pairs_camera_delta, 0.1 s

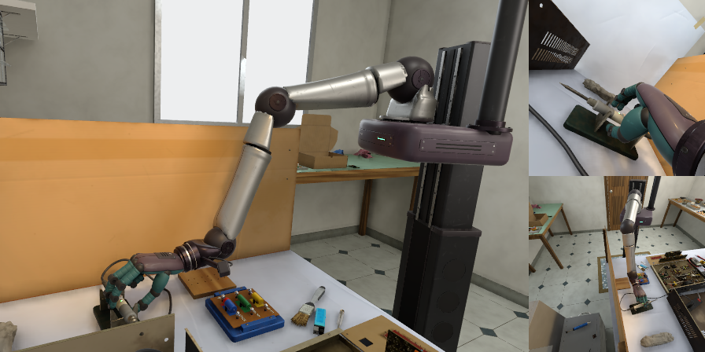R -278 255 709, -57 79 -23, -57 -59 -57, 37, tips 15 21 124, 24 72 126, 7 72 126, -10 41 65, -22 40 59. Base. Camera 465, 7 -98 -20

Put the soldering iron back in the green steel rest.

position x=+2 y=-5 z=+1 grip=-1 thumb thumb_x=+0 thumb_y=+0 thumb_z=+0 index index_x=+0 index_y=+0 index_z=+0 middle middle_x=+0 middle_y=+0 middle_z=+0 ring ring_x=+0 ring_y=+0 ring_z=+0 little little_x=+1 little_y=-1 little_z=+1 | base forward=+0 left=+0 turn_left=+0.0
